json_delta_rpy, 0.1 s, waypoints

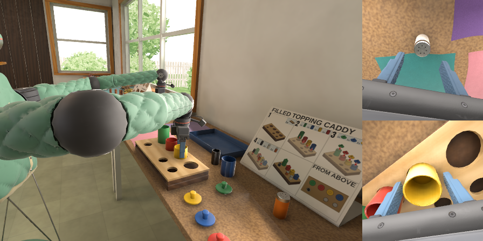R 797 12 856, 0 0 -100, 0 -100 0, 72. L 738 698 909, 0 0 -100, 0 -100 0, 65. Base. Camera 676 -787 1235, 14 95 -29, 99 -13 5

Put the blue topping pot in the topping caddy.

{"right": {"position": {"x": 0.1, "y": 0.0, "z": 14.9}, "rotation": {"roll": 0.2, "pitch": 0.2, "yaw": 0.0}}, "left": {"position": {"x": 0.1, "y": -0.4, "z": 0.3}, "rotation": {"roll": 0.1, "pitch": 0.0, "yaw": 0.1}}}
